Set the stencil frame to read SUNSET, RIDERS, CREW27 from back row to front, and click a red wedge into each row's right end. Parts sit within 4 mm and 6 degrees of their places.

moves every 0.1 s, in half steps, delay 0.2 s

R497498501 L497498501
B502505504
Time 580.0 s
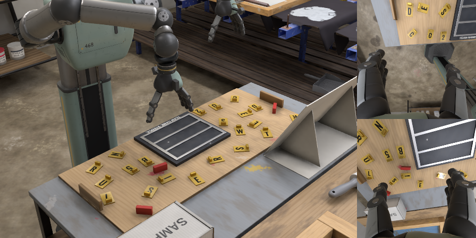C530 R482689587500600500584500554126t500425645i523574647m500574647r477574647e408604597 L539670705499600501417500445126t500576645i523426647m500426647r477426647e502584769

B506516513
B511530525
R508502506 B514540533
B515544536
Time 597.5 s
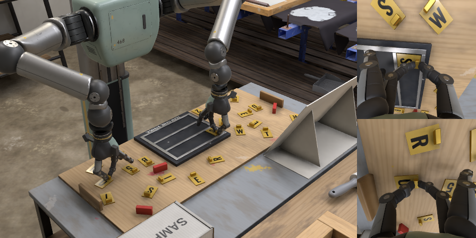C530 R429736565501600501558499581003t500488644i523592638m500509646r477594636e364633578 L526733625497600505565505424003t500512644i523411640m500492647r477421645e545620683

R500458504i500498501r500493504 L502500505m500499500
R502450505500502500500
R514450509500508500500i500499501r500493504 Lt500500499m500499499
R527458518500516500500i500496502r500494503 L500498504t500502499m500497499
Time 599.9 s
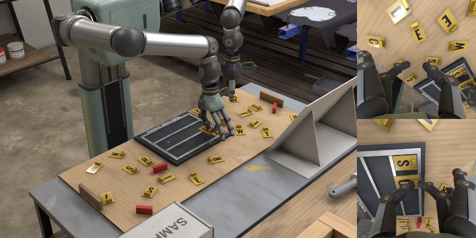C530 R520727617502600497566496425003t500488644i523581644m500509646r477577645e452633598 L543720668499600501493501400026t500523645i523404634m500479647r477399631e562614731

hold
R497498501501500498500
R497498501
hold
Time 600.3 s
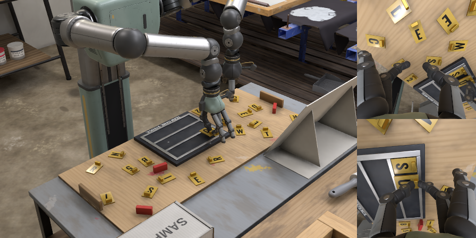C530 R520728617503600497566496425003t500488644i523581644m500509646r477577645e452634598 L543720668499600501493501400026t500523645i523404634m500479647r477399631e562614731

hold
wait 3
R495498497 L495498497
hold
hold
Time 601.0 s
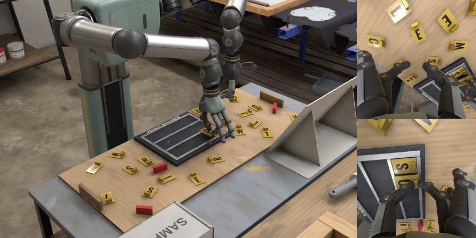C530 R520728617503600497566496425003t500488644i523581644m500509646r477577645e452634597 L543720668499600501493501400026t500523645i523404634m500479647r477399631e562614730

hold
hold
R493504501496500494500
R489510499492502489500
R489510499493502492500
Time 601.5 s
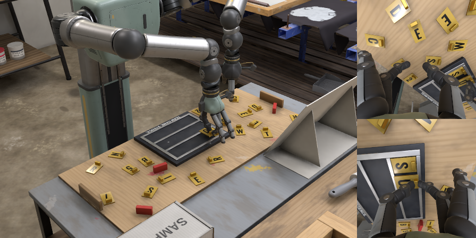C530 R520728617504600497566495425003t500488644i523581644m500509646r477577645e451634596 L542720668499600501493501400026t500523645i523404634m500479647r477399631e562614730

R493508501
R496506503
R497504505
R499502506504500502500
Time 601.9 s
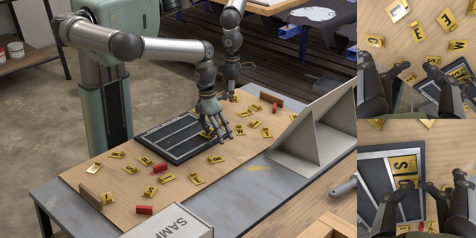C530 R519731617508599493565489425003t500488644i523581644m500509646r477577645e450635595 L542720668499600501493501400026t500523645i523404634m500479647r477399631e562614730

R500502504505500504500
R501502503506500505500
R501502503506500505500
hold
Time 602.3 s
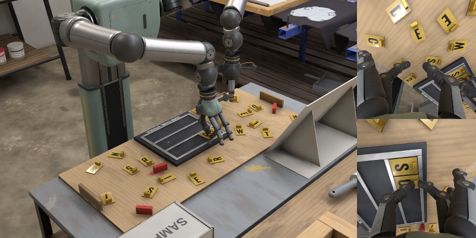C530 R519732618506600495565492424003t500488644i523581644m500509646r477577645e451636596 L542720668499600501493501400026t500523645i523404634m500479647r477399631e562614730

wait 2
Rt500509496m500484492
Rt500499500m500499500 L496498500
R497500501m500501500 L496498498
hold
Rt500499500
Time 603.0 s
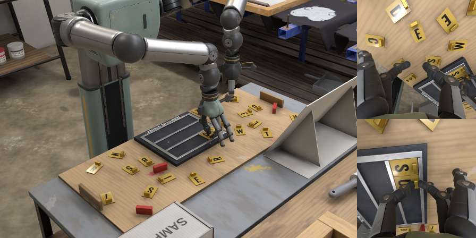C530 R520732618504600497565495424005t500487644i523581644m500510647r477577645e452637597 L542720668499600501493501400026t500523645i523404634m500479647r477399631e562614730

Ri500501499m500501500r500502499
Rt500495500i500504498m500506500r500505498
Rt500489500i500512492m500511500r500514493
Ri500514492m500513500r500514492
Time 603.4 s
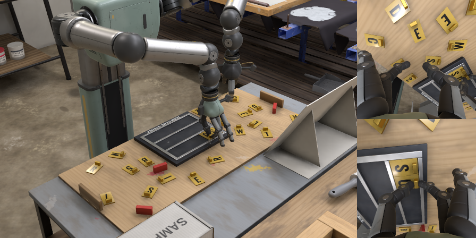C530 R520732618504600497565495424009t500485644i523582643m500512646r477579644e452637597 L542720668499600501493501400026t500523645i523404634m500479647r477399631e562614730

Rt500494500i500513491m500512500r500516490
Ri500511492m500505500r500513491
Rt500499501i500507494m500499501r500509493
Ri500505496r500505496 L496498498
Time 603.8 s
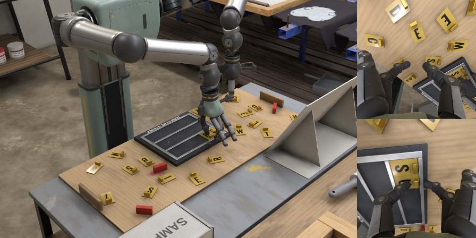C530 R520732618504600497565495424030t500477644i523597634m500525646r477597634e452637597 L542720668499600501493501400026t500523645i523404634m500479647r477399631e562614730

R497498501m500497500 L494498495
Ri500503497 L492500489
Ri500502498 L489502486503500499500
R497494501 L488502483
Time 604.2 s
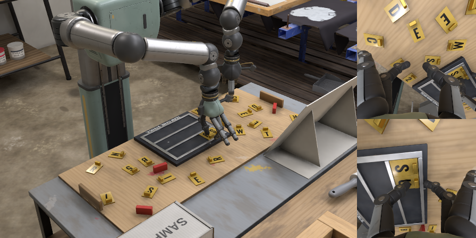C530 R520732618504600497565496424027t500477645i523602630m500522647r477602629e452637597 L542720667499600501493501400026t500523645i523404634m500479647r477399631e562614728

R496486500i500503497 L489500481
R496474500500498500500i500503497 L489500481
R496464500 L489500481
R490462497500490500500e492466498 L489502481503500499500
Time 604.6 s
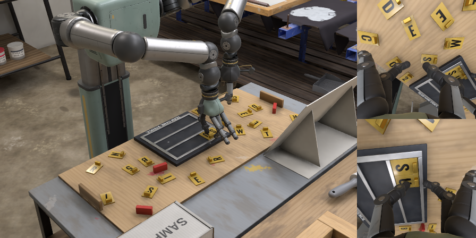C530 R520729618504600497566496425027t500477645i523601631m500522646r477602629e451635597 L540721662500600502493502400026t500523645i523404634m500479647r477399631e561614723

R478466496500476500500e482458491 L489502481
R462476491501456498500e469464481 L489500481
R446486487501434498500 L489500481500500500500
R434496484500418500500 L487502481502500501500
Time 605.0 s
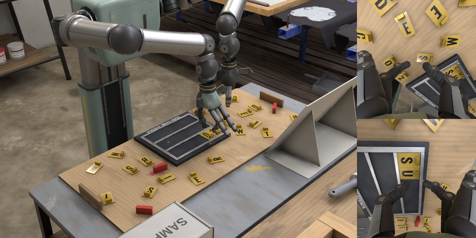C530 R515723617505600498579495439027t500477645i523601631m500522646r477602629e447627594 L538721658500600504493504400026t500523645i523404634m500479647r477399631e560614717

R426498482500406500500 L489502481
R420498481500400500500e436474467 L491502482
R419498483500400500500e435482469 L489502481501500498500
R419498483500398500500e432488470 L489500481
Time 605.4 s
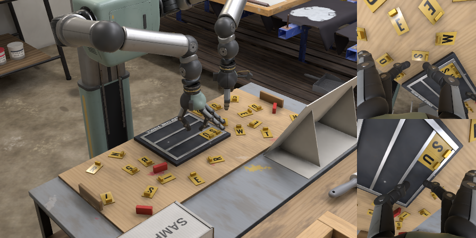C530 R500722613505600501600494503027t500477645i523601631m500522646r477602629e434622586 L536722654500600505493505400026t500523645i523404634m500479647r477399631e559615712

R420500481500400500500e436486476 L489500481502500501500
R423498481500400500500e440482482 L491504482502500501500
R420498481500398500500e440480487 L490510484
R421500484500398500500e443480490 L493516488
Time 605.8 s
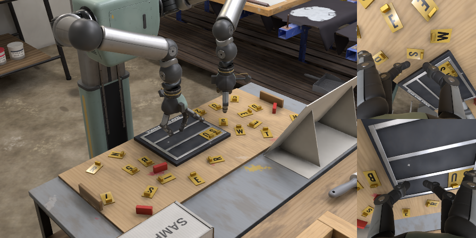C530 R483722609504600504570494571027t500477645i523601631m500522646r477602629e419618581 L535723650500600506493506400026t500523645i523404634m500479647r477399631e557615707

R422498482500398500500e445482494 L494522490
R424498483500398500500e446482496 L495526496
R421498484500398500500e443492495 L498528499500500500500
R421498484499400502500e435516487 L500522500
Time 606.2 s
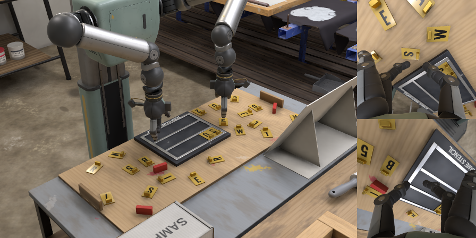C530 R466722605501600506499494600027t500477645i523601631m500522646r477602629e405614579 L533728647500600506493506400026t500523645i523404634m500479647r477399631e556618703

R421500484499398502500e433522488 L499516502
R424502483500402500500 L497510501
R429506486500408500500e438524495
R441512489500422500500e449528495
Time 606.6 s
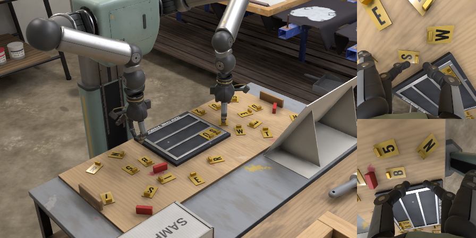C530 R448723601497600504431495572027t500477645i523601631m500522646r477602629e389616577 L533732647500600506493506400026t500523645i523404635m500479647r477399631e556621701

R457520493500442500500
R473524496499462502500
R487526500497480501500
R496520500
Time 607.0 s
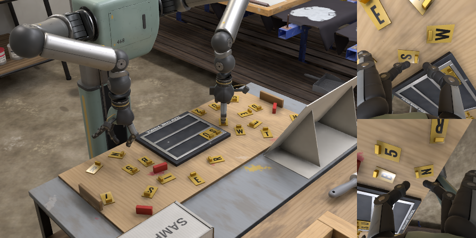C530 R438727599495600502406495533027t500477645i523601631m500522646r477602629e381621576 L533732647500600506493506400026t500523645i523404635m500479647r477399631e556621701

R499514502
R499508502500500500500
hold
hold
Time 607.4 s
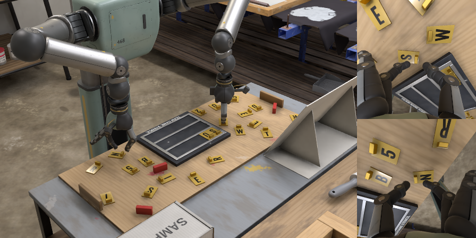C530 R438731598495600502405495531027t500477645i523601631m500522646r477602629e381623575 L533732647500600506493506400026t500523645i523404635m500479647r477399631e556621701

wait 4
L500498504
R503500504 L502500505
hold
hold
L499498502
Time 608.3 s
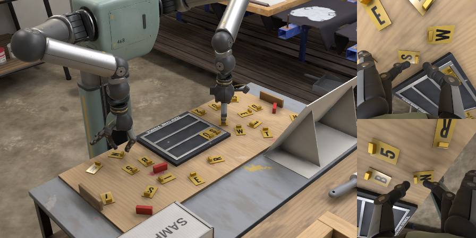C530 R438731599495600502405495531027t500477645i523601631m500522646r477602630e382624575 L534732647500600506493506400026t500523645i523404635m500479647r477399631e557621702

hold
Rt500503500i500502498m500499500
R498508504t500506500m500495500
R497518505e504522495
R498520504t500506500m500495500e503528495
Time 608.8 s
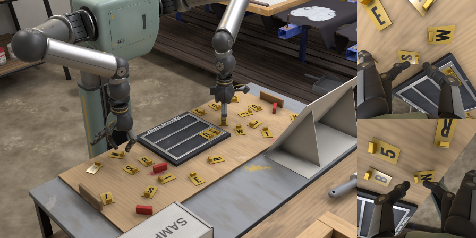C530 R438732599495600502405495531024t500479645i523600631m500520646r477602630e382624575 L534732647500600506493506400026t500523645i523404635m500479647r477399631e557621702

R499516502t500506500m500495500e500524496
R499510502t500506500m500495500
R501504503t500506500m500495500
Rt500506500m500495500
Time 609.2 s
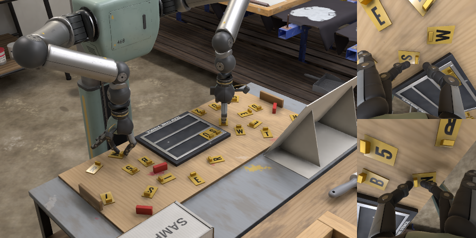C530 R438736599495600502405495531011t500485645i523600632m500514647r477602629e382629574 L534732647500600506493506400026t500523645i523404635m500479647r477399631e556621702

Rt500506500m500495500
Rt500504498m500494497
Rt500511494i500500499m500482491r500498502
Rt500518490i500497503m500472484r500494505
R499496502t500520489i500494505m500470483r500493506
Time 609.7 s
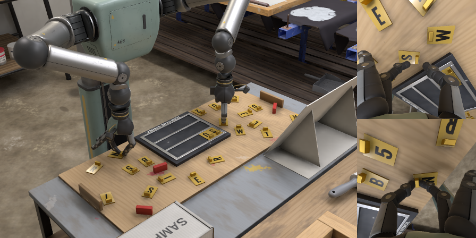C530 R438736599495600502405495531005t500489646i523600632m500512647r477602630e382629574 L534732647500600506493506400026t500523645i523404635m500479647r477399631e556621702

R499486502i500494504m500470483r500493505
R499474502i500494504r500494505
R501460503i500495503r500493505
R503450504i500493504r500493504
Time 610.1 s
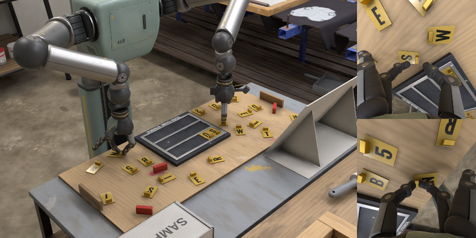C530 R438734599495600502405495531003t500490644i523593637m500511646r477594636e381628575 L534732647500600506493506400026t500523645i523404635m500479647r477399631e556621702

R513450504498504499500
R530458508500506500500i500493504r500495503e529464505
R555476511500512500500i500494503r500493504e564468502
R581490512500518500500e589482501
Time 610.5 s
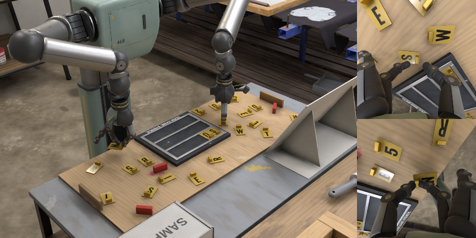C530 R440724599496600501406496533003t500490644i523586641m500511646r477587641e382621576 L534732647500600506493506400026t500523645i523404635m500479647r477399631e556621702

R602498518500520500500i500496502r500496502e606494502
R612498521498522499500i500496502r500498501e613496510
R616498523499524497500
R618498522501526498500
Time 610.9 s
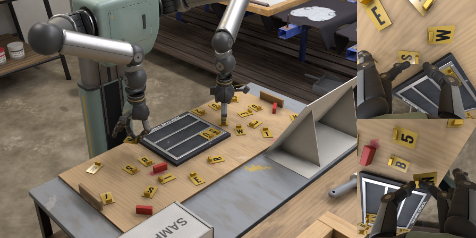C530 R459722602496600502411495545003t500490644i523580644m500511646r477581644e404619577 L534732647500600506493506400026t500523645i523404635m500479647r477399631e556621702

R617498521501524498500
R618498522499524497500
R615502520499524497500
R609506519499524497500e595514548
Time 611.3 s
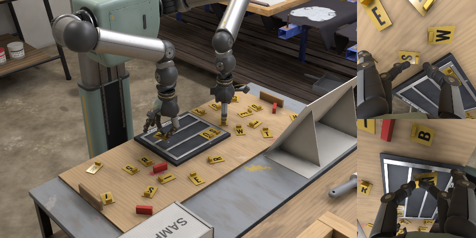C530 R485722607497600503421496561003t500490644i523578645m500511646r477580644e427621583 L534732647500600506493506400026t500523645i523404635m500479647r477399631e556621702

R594510517499520497500e582516546
R574514513499516497500
R545516508499510497500
R522516504
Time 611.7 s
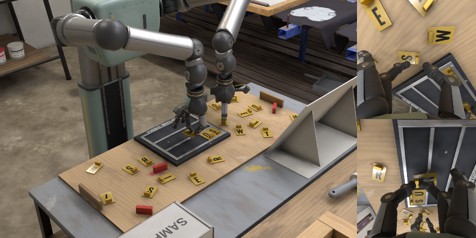C530 R508724610498600503432496573003t500490644i523578645m500511646r477580644e444625593 L534732647500600506493506400026t500523645i523404635m500479647r477399631e557621702

R506512501498502499500
R497508501
hold
hold
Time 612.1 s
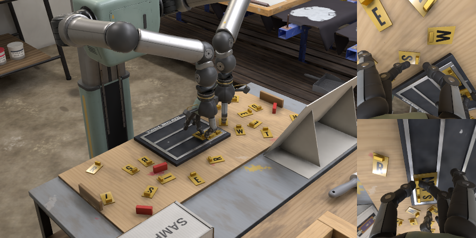C530 R513728611498600502435497576003t500490644i523578645m500511646r477580644e448627595 L534732647500600506493506400026t500523645i523404635m500479647r477399631e557621702

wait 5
R496498500
hold
hold
hold
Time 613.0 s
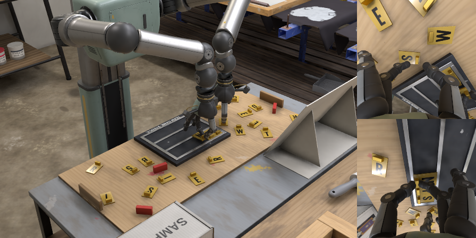C530 R513728611499600502435497576003t500490644i523578645m500511646r477580644e447627594 L534732647500600506493506400026t500523645i523404635m500479647r477399631e557621702

R497500501497500496500 L497510501501500498500t500497500i500494495m500503500r500498498
R497504501494502495500m500469482r500499500 L496520503t500496500m500505500
R496508500 L496520503t500496500
R496508500 L499514502t500496500i500497497m500505500
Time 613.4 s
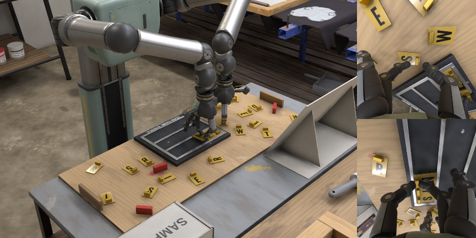C530 R513729611501600500435500576003t500490644i523578645m500511646r477580645e447627594 L534735648501600507493507400022t500521645i523400632m500481647r477400631e556622700

R496506503r500498501 L499508502t500496500m500505500
R497504505 L497504501t500496500m500505500
R497502505501500503500 Lt500496500m500505500
R498502504505500504500 Lt500496500m500505500
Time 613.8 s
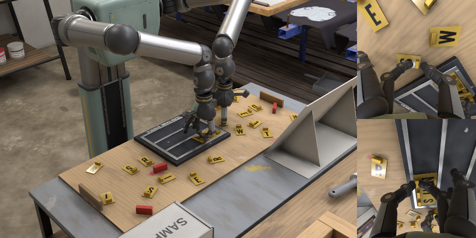C530 R513731611501600500435501576003t500490644i523578645m500511646r477578645e447629594 L534737648500600507493507400012t500517645i523400632m500487647r477400632e557624700

R501502503506500505500 Lt500496500m500505500
R502504501506500505500 Lt500498500m500505500
R500502500505500503500 Lt500494498i500498498m500511495r500498499
Lt500487494i500501501m500522488r500501501
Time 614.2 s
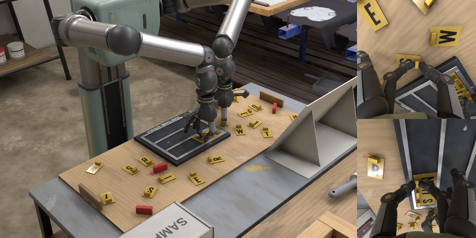C530 R513732612497600503435495576003t500490644i523578645m500511646r477577646e449630595 L534737648501600507493507400006t500514645i523400632m500490647r477400632e557624700

R497496501500500500500 Lt500480490i500504503m500530481r500505504
Lt500480490i500506505m500528483r500506505
R497498501 Lt500480490i500507505m500529483r500506505
Li500507505r500506505
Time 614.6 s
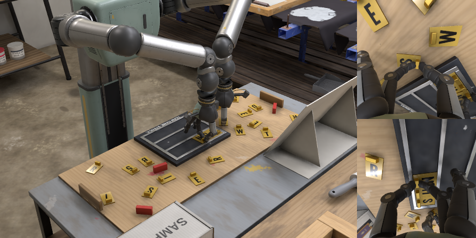C530 R513732612497600504435494576003t500490644i523578645m500511646r477577646e449630595 L534737648501600507493507400003t500513644i523404635m500492646r477403634e557624700

R496500500 Lr500506504
Li500505503m500529482
Lr500503502
Li500503502r500504503
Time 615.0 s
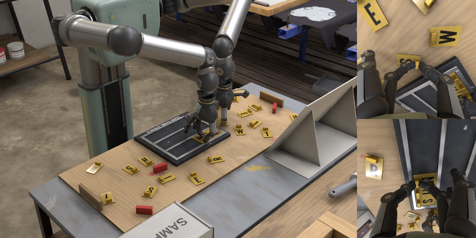C530 R513732612497600504435494576003t500490644i523578645m500511646r477577646e449630595 L534737648501600507493507400003t500512644i523412641m500492646r477411640e557624700

Li500504502r500505503
Lr500502501
R497500501t500510496m500483493 L496492500
Rt500499500m500499500 L496480500i500502501r500501500
Rm500501500 L497464501i500503501r500502501
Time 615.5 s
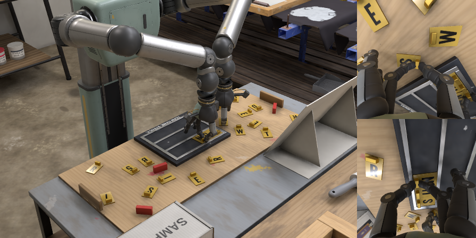C530 R513732612497600504435494576003t500490644i523578645m500511646r477577646e449630595 L534737648501600507493507400003t500512644i523417643m500492646r477415642e557624700

R499500502t500499500 L499452502501498498500
Rm500500499 L497448501i500503501r500503502
R497500501t500499500m500500499 L498454499500496500500i500503501e493472505
R497496501t500494500i500502499m500504500r500502499 L498468499500488500500
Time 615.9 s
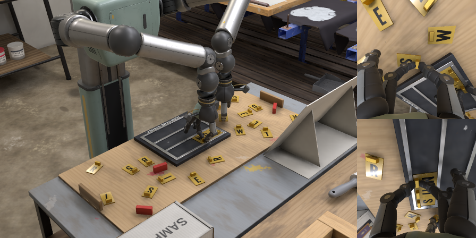C530 R513732612497600504435494576007t500489645i523578645m500513647r477577646e449630595 L534729648501600507494507400003t500512644i523420644m500492646r477416643e556618702

R497488501t500488500i500513493m500509500r500513493 L496482498500482500500r500500499
R498476499t500487500i500516491m500509500r500514492 L491492491500478500500
R496466498t500492500i500515491m500505500r500514492 L485498481498472499500r500500499
R493464488500502500500t500497500i500512491r500513491 L473498465498470499500r500504501
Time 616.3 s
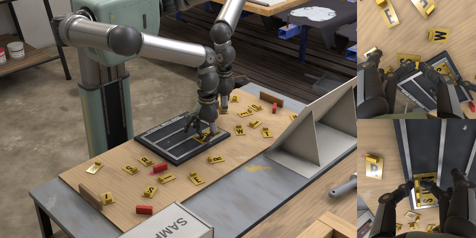C530 R513730612496600504435494576019t500482645i523584642m500518646r477584642e449629595 L533724647500600507504507400003t500512644i523422645m500492646r477419644e556616703

R488466470500504500500i500510492r500511491 L461498448500470500500
R482476445500508500500r500508494 L453498437500470500500
R475488419500512500500 L447498430498470499500
R468496400500514500500 L445498425498470499500
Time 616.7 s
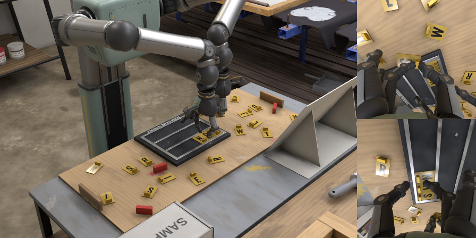C530 R512723607497600504437494577027t500477645i523600632m500521646r477599632e445625593 L527723638499600506526506404003t500512644i523422645m500492646r477422644e551619693

R466498390500514500500i500501499r500501499 L447498426497470501500e453514435
R465502388500514500500 L448500428497470501500e450514438
R468506396500514500500 L449504431498470499500
R474514412498512499500 L454508438498474499500
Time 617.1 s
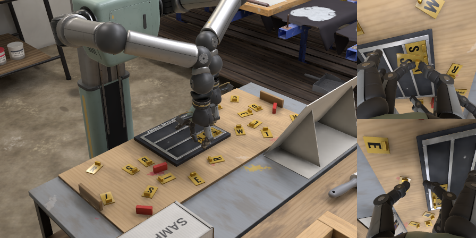C530 R506723584497600505446494584027t500477645i523602630m500521646r477602629e438626588 L516724621498600505548505412003t500512644i523422645m500492646r477422644e542622679

R480520435498510499500 L463512449498478499500
R487524463 L474516467499484502500
R494524484 L485514481499492502500
R499520497498502499500 L495512493498496499500
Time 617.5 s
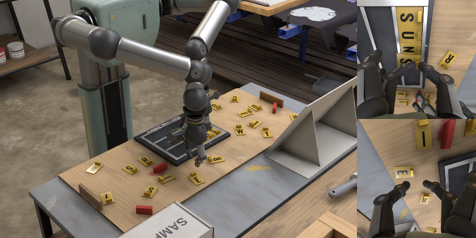C530 R501726567498600506453494588027t500477645i523602629m500521646r477602629e436630586 L507726608498600504564504423003t500512644i523422645m500492646r477422644e532627669

R498514504 L499510502
R498508504 L500506504
hold
hold
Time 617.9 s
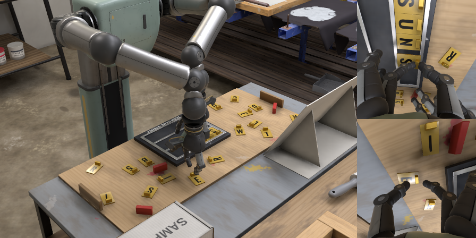C530 R500731565498600505454494588027t500477645i523602629m500521646r477603629e436632585 L506729606498600503566504425003t500512644i523422645m500492646r477422644e531629668

hold
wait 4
R499496506 L501498503
hold
R500496504 L500498504
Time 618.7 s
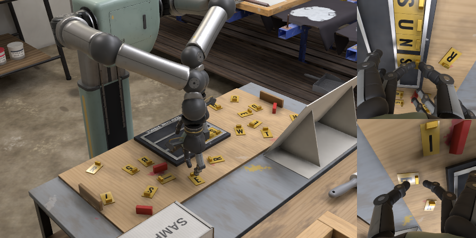C530 R501731565498600505454495588027t500477645i523602629m500521646r477603629e436632585 L506729606498600503566504425003t500512644i523422645m500492646r477422644e531629668

hold
hold
R499510502499500502500t500501500m500499500 L498502504496500498500
R501520503t500505500m500496500 L497508505495500496500
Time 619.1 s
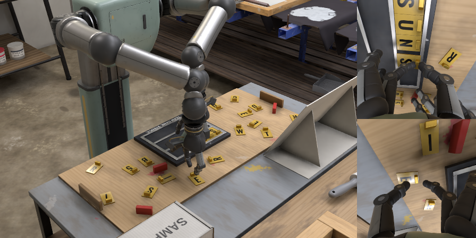C530 R501731565498600505454495588027t500477645i523602629m500521646r477603629e436632585 L506729606498600503566504425003t500512644i523422645m500492646r477422644e531629668

R500520504 L497510505497500496500
R498514504t500505500m500496500e511510505 L498510504
R496510503t500505500m500496500e514504509 L497506505
R498504504t500505500m500496500e512502508 L497502505
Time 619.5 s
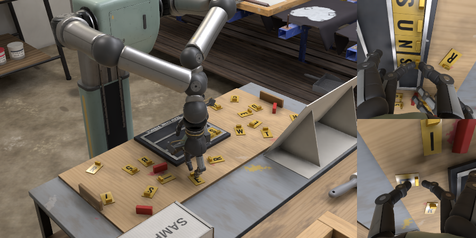C530 R501735565497600505454494588019t500481645i523602629m500518646r477603629e438634586 L506732607500600501566501425003t500512644i523422645m500492646r477422644e532630668

Rt500505500m500496500e505508503 L499502506502500501500
Rt500505500m500496500 L499500506503500504500
Rt500505500m500496500 L500502504505500504500
Rt500504500m500495500 L503502504
